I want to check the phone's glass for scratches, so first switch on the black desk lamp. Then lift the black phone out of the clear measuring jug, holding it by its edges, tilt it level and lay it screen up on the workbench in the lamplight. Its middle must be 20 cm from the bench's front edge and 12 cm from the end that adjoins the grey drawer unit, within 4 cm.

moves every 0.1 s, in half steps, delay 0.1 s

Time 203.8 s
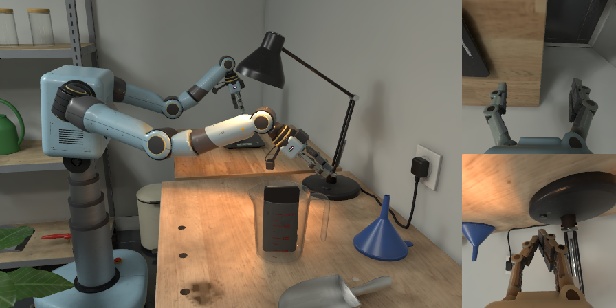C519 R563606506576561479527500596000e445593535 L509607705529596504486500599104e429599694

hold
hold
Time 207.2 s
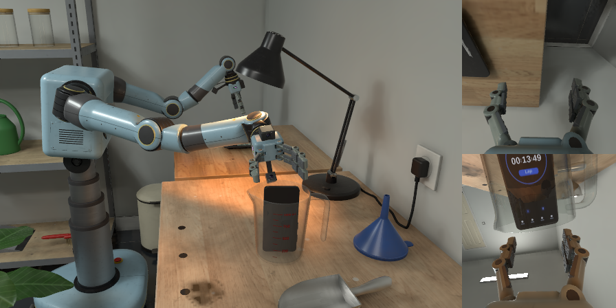C519 R523579435514516402599489512082e443582524 L509607705529596504486500599104e429599694

R502508496499500498500
R503510495
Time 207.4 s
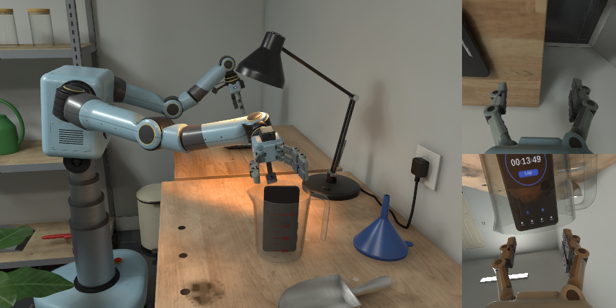C519 R523580435514516402599488512082e443581524 L509607705529596504486500599104e429599694

R505510496
R503508497
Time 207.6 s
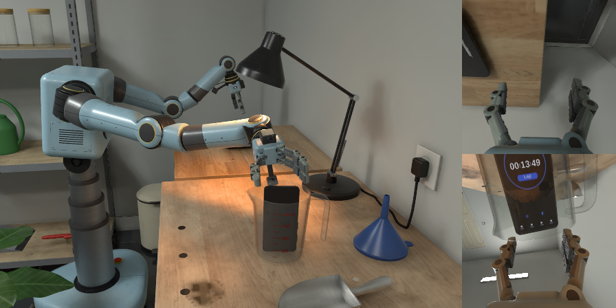C519 R523581435514515402599488512082e443580524 L509607705529596504486500599104e429599694

R499510498
R499508498
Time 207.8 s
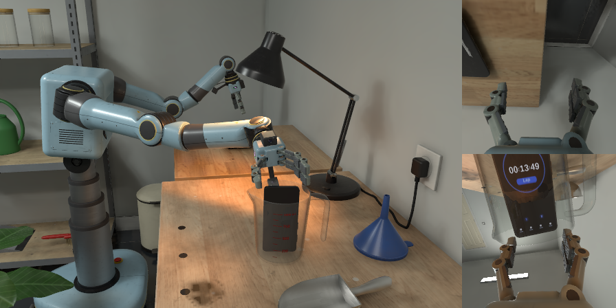C519 R524582434514515402599488512082e443578524 L509607705529596504486500599104e429599694

R499510498
R500508500
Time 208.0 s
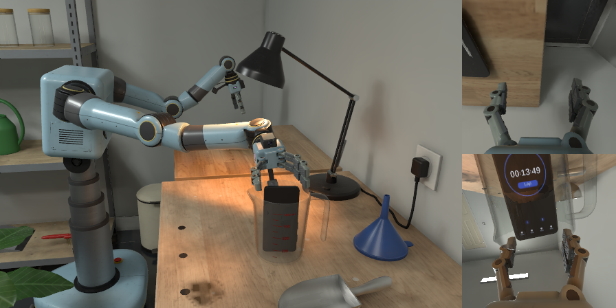C519 R524583434514515402599488512082e443578524 L509607705529596504486500599104e429599694

R498510501
R500508500
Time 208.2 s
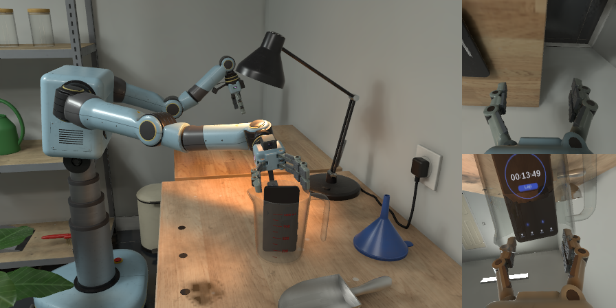C519 R524584434514515402599488512082e443579524 L509607705529596504486500599104e429599694

R499508498
R498506501
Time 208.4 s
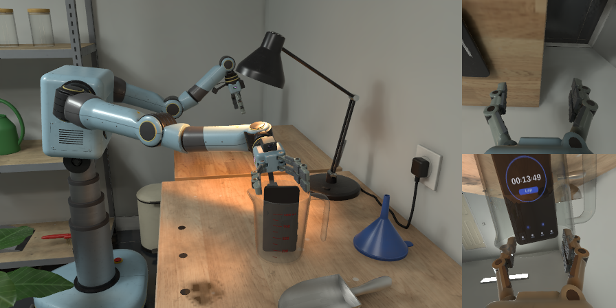C519 R524585434514515402599488513082e444578525 L509607705529596504486500599104e429599694

hold
R500498500
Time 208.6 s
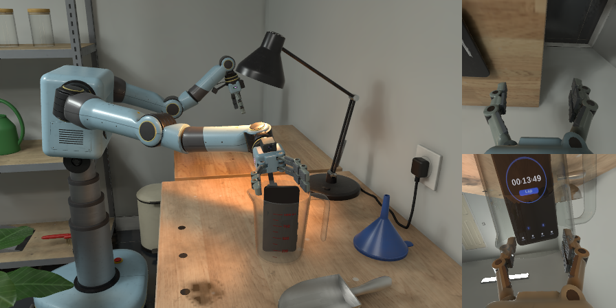C519 R523585434514515402598488512082e443579524 L509607705529596504486500599104e429599694

hold
hold
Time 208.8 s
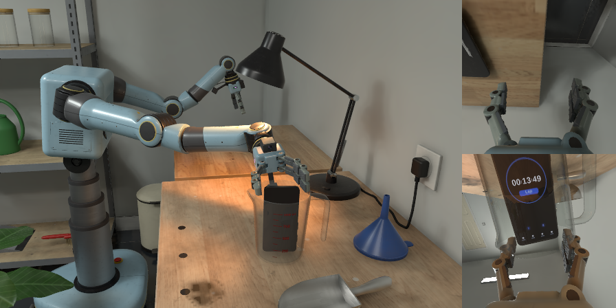C519 R524585434514515402598488512082e443579525 L509607705529596504486500599104e429599694

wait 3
R498498501500500500475
hold
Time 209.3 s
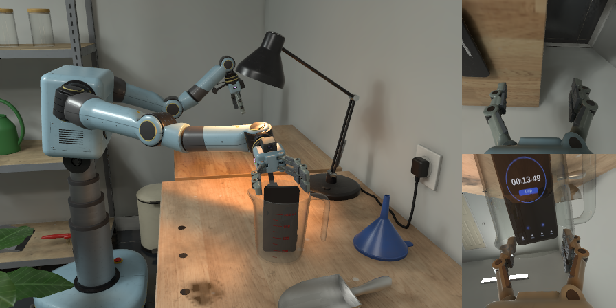C519 R524585434514515402598488512082e443579525 L509607705529596504486500599104e429599694

hold
hold
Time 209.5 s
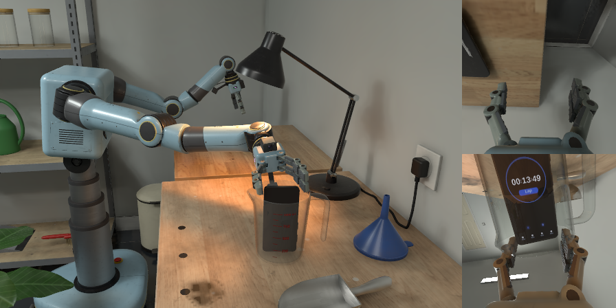C519 R524585434514515402598488512070e443579525 L509607705529596504486500599104e429599694

hold
hold
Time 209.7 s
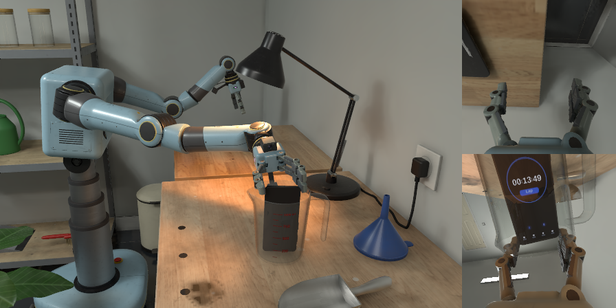C519 R524585434514515402598488513070e443579525 L509607705529596504486500599104e429599694

hold
hold
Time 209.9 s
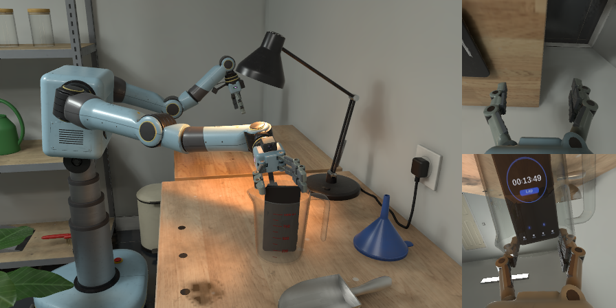C519 R524585434514515402598488513069e443579525 L509607705529596504486500599104e429599694

R497492497500496500500
R497484497500492500500
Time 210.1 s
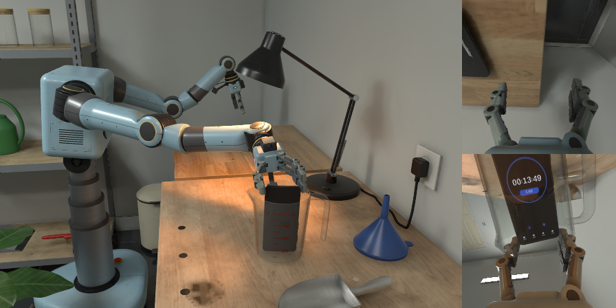C519 R524585434514516402598488513069e443580524 L509607705529596504486500599104e429599694

R499466498500484500500
R498448501500476500500
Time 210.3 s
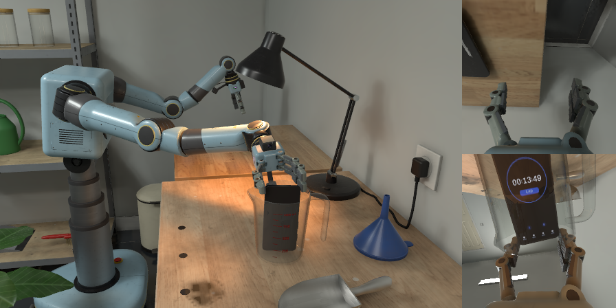C519 R524584434517516403598488515069e442583523 L509607705529596504486500599104e429599694

R497430503499468498500
R498424501499464498500
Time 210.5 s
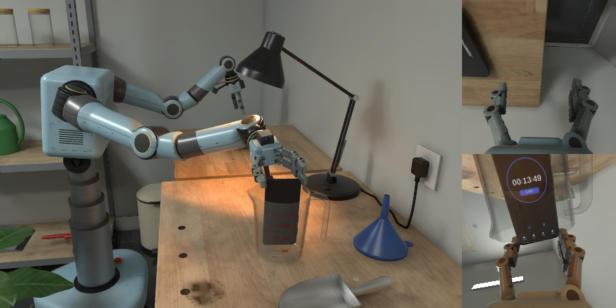C519 R524578434527517405596488525069e437591517 L509607705529596504486500599104e429599694

R500422503497462500500
R501426502497464500500
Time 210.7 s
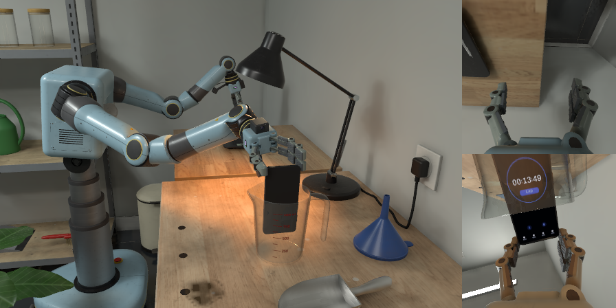C519 R524572434536516408593488534069e434592515 L509607705529596504486500599104e429599694

R500440503497472500500
R498460501500482500500
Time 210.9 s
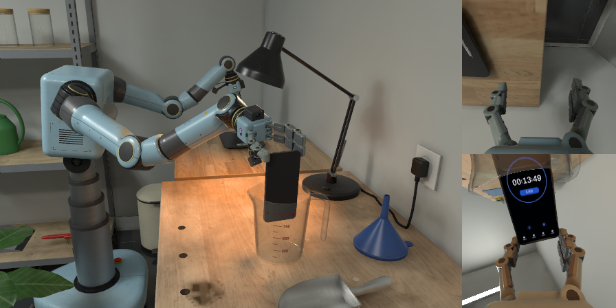C519 R524563434549516414587488548069e430591509 L509607705529596504486500599104e429599694

R500480500500490500500
R499490498
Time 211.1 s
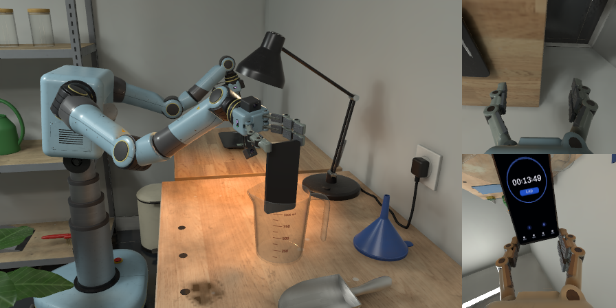C519 R524560435553516417585488552069e429591508 L509607705529596504486500599104e429599694

hold
hold
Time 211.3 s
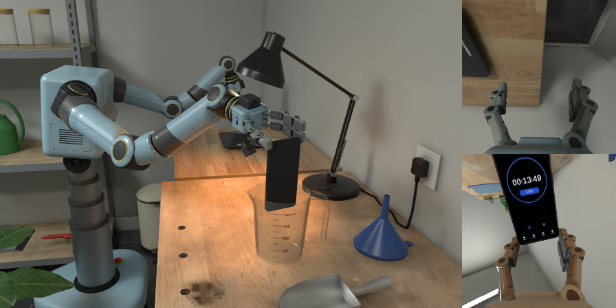C519 R524559434555516418584488553069e428590507 L509607705529596504486500599104e429599694

R498496501 L498496501
R497486500e498488501 L498486501e498488501
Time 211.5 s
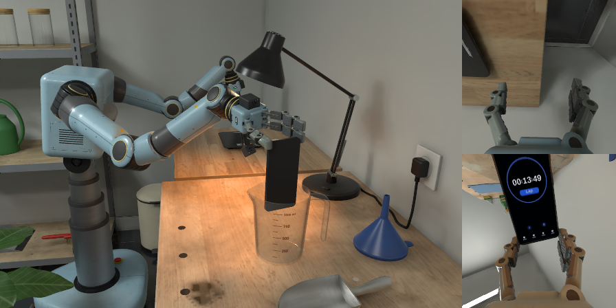C519 R524559434555516418584488553069e429590507 L509607705529596504486500599104e429599694

R497468500499500498500e498470501 L498468501e497468500
R494450499e498454504 L497450500e494450499
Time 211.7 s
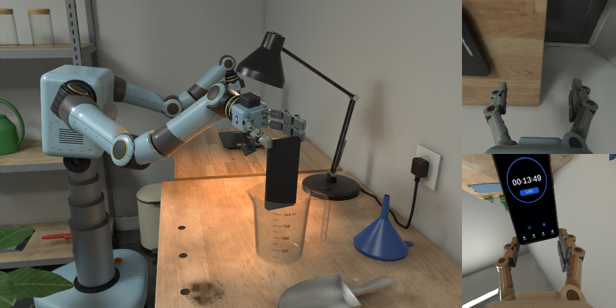C519 R524558434555516418584488553069e429590507 L509605705529596504486500599104e429598694

R496442501e502446506 L497444500e496444498
R498446501e503448507 L498448501e496446498
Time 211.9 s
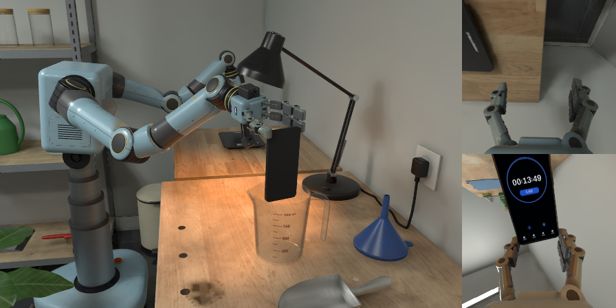C519 R523552434555515418584488553069e428585507 L509599705529596504486500599104e429593694

R501456502e502452506 L500458500e494452499
R501468502e497458505 L498470501e492460499
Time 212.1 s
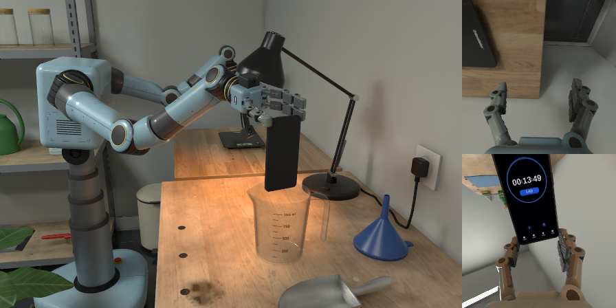C519 R524546434555515418584488553069e429577509 L509593705529596504486500599104e429585694

Re495474504 L498484501e492474499
L498496501
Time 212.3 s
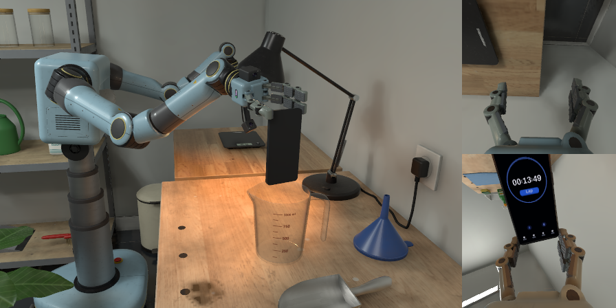C519 R524544434555515418584488553069e429575509 L509591705529596504486500599104e428583694

hold
hold
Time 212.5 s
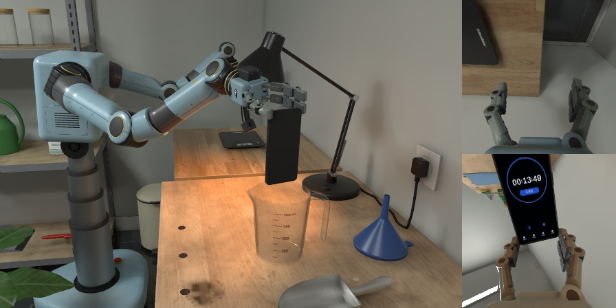C519 R524545434555515418584488553069e428574509 L509592705529596504486500599104e428581694

hold
R491492508503500500500
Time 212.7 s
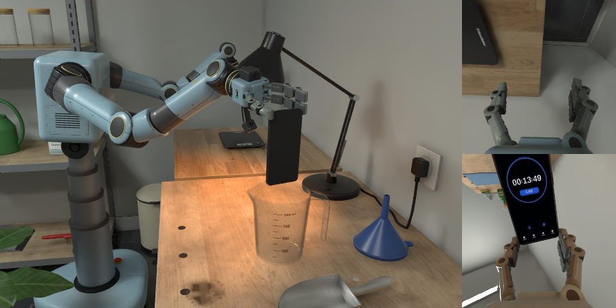C519 R524545434555515418584488553069e428574509 L509592705529596504486500599104e428582694

R484490515504498502500
R474488534505492503500
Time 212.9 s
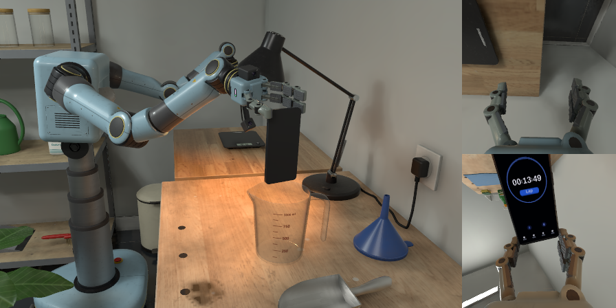C519 R523544436555517418583487554069e427575508 L509592705529596504486500599104e428582694

R463490550508488507500
R458502572512484511500
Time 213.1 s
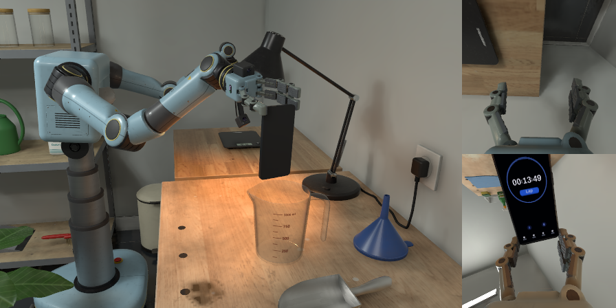C519 R520543439557519420582488556069e426576507 L509592705529596504486500599104e428582694

R458516585514480517500
R463534594514480520500
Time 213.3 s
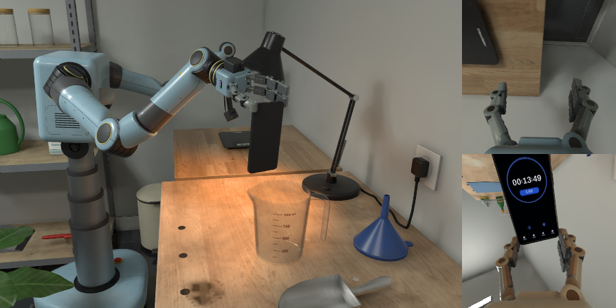C519 R516544447561525424579488560069e421578503 L509592705529596504486500599104e428581694

R467550593513480523500
R472564592513480526500
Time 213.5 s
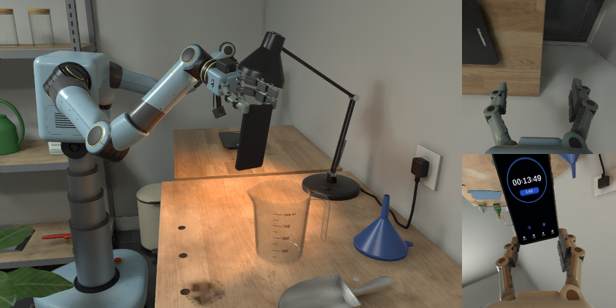C519 R511549459564534431575492566069e414581498 L509592705529596504486500599104e428581694

R473570588513482526500
R477574586513484523500
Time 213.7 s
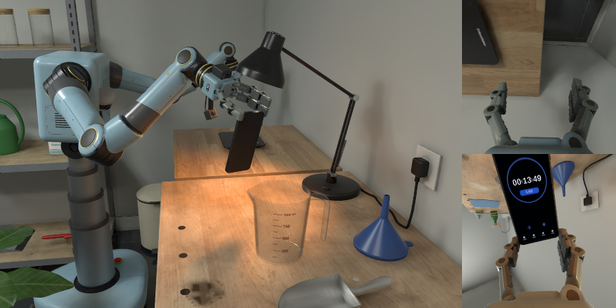C519 R509556468565542437571495570069e410582496 L509592705529596504486500599104e428581694

R478578584513486523500
R481578585512486524500
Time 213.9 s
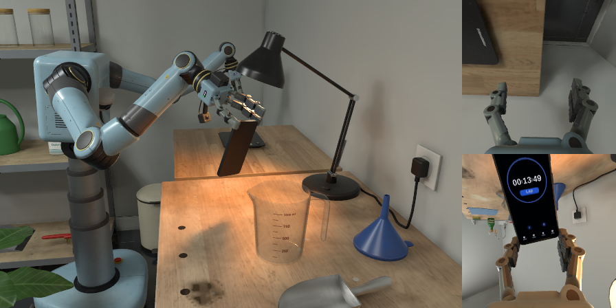C519 R507562474565548441568497573069e409583496 L509592705529596504486500599104e428581694

R482576586512486521500
R484572592512486518500
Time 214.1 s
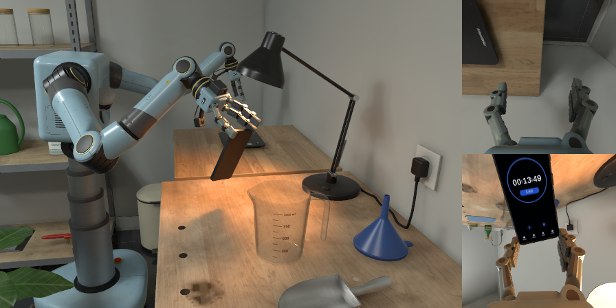C519 R505572485564557447564500577069e408588497 L509592705529596504486500599104e428581694

R486566594511486517500
R490560593511486517500
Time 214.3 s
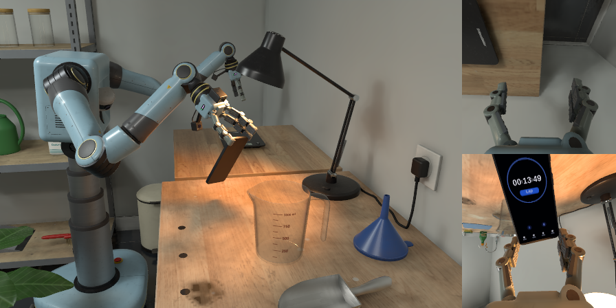C519 R503577492563561451561500579069e408590499 L509592705529596504486500599104e428581694

R494552585511486517500
R500546567514488517500
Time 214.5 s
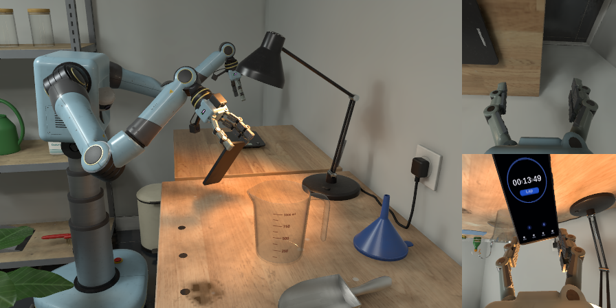C519 R503583501562566457557500582069e409595503 L509592705529596504486500599104e428581694

R508544545515492519500
R517542517515496521500
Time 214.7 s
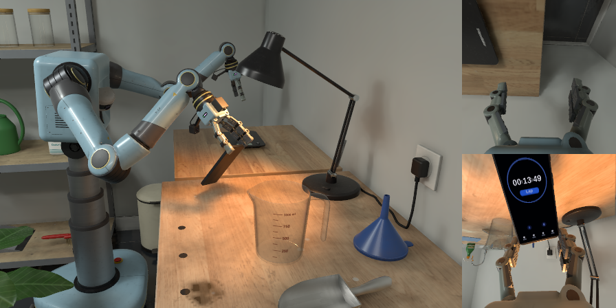C519 R503588507559571462554500584069e412599508 L509592705529596504486500599104e428582694

R520542499515498521500 L500500500
R521540488516500523500
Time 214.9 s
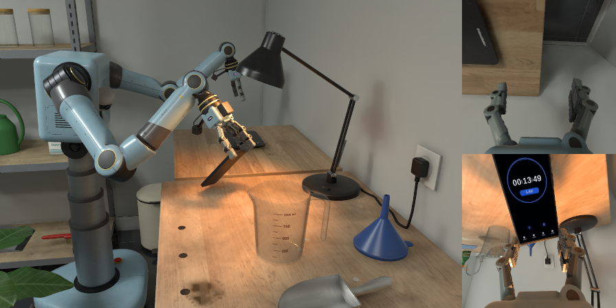C519 R506594508552579468553500585069e416600513 L509592705529596504486500599104e428582694

R523538484514500524500
R524540486516500526500
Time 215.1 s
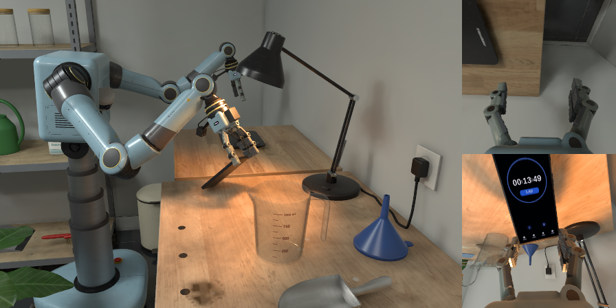C519 R507597507547583471553500585069e418599514 L509592705529596504486500599104e428582694

R524546486517500527500
R523552484518500529500
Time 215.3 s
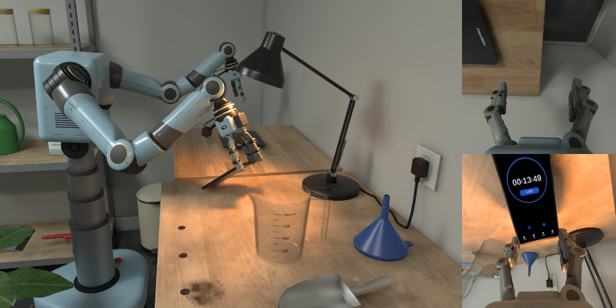C519 R511603505536591478553500585069e424596518 L509592705529596504486500599104e428582694

R521552485518500529500
R517550489516500526500
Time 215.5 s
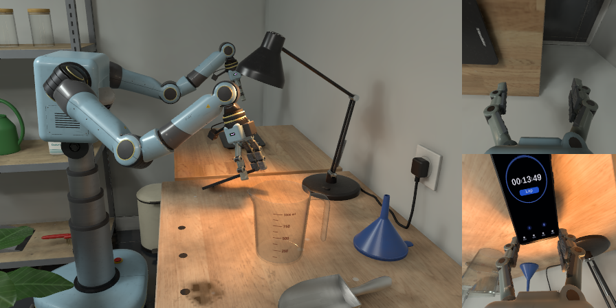C519 R512607504528595483553500585069e427594520 L509592705529596504486500599104e428582694

R511546491514502524500
R508542494513502523500
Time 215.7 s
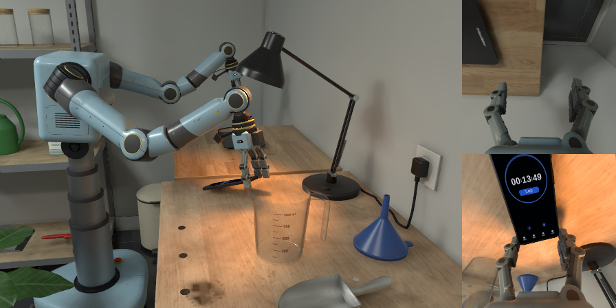C519 R514612503518598489552500585069e431590523 L509592705529596504486500599104e428582694

R506538495514502520500
R505532496510500515500
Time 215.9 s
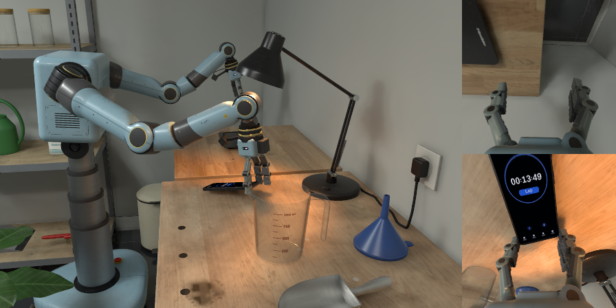C519 R515616503510599494553500585069e435585525 L509592705529596504486500599104e428582694

R500526497507500512500
R500518497503500507500
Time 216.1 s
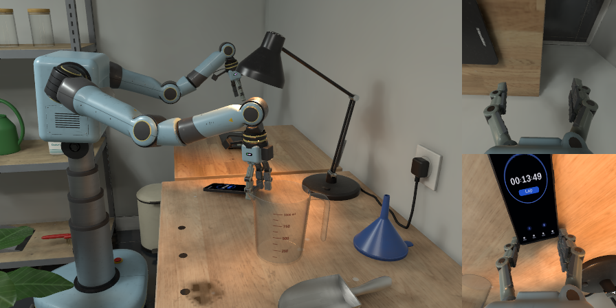C519 R515620503503600499553500585069e439578528 L509592705529596504486500599104e428582694

R500514500
R500508500
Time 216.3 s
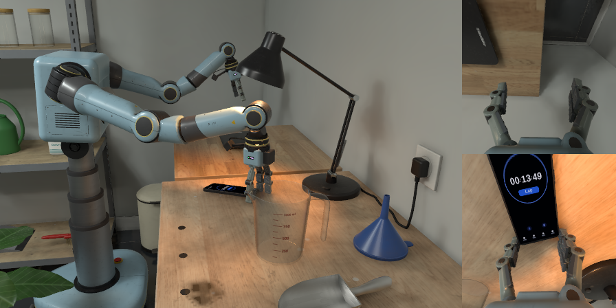C519 R515622503501600500553500585069e440577528 L509592705529596504486500599104e428582694

R500504500
hold
